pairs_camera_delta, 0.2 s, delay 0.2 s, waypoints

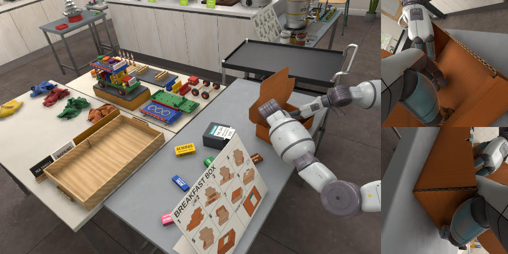R 564 -64 1442, -37 14 92, -87 31 -39, 6, tips 17 45 152, 29 69 152, 6 74 154. L 440 11 1362, -8 52 85, -84 43 -34, 50, tips 21 -23 154, 30 -93 155, 6 -93 155. Base. Camera 959, -11 -76 -64

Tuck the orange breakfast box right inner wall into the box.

R: position x=+2 y=+17 z=+22 rotation rx=+4.0 ry=-2.8 rz=+1.8 grip=-6 thumb thumb_x=+4 thumb_y=+6 thumb_z=-1 index index_x=+0 index_y=-1 index_z=-1 middle middle_x=+0 middle_y=-3 middle_z=-1 | L: position x=-2 y=+0 z=+4 rotation rx=-0.2 ry=+0.1 rz=-0.1 grip=+1 thumb thumb_x=+0 thumb_y=+0 thumb_z=+0 index index_x=+0 index_y=+0 index_z=+0 middle middle_x=+0 middle_y=+0 middle_z=+0 | base forward=+0 left=+0 turn_left=+0.0
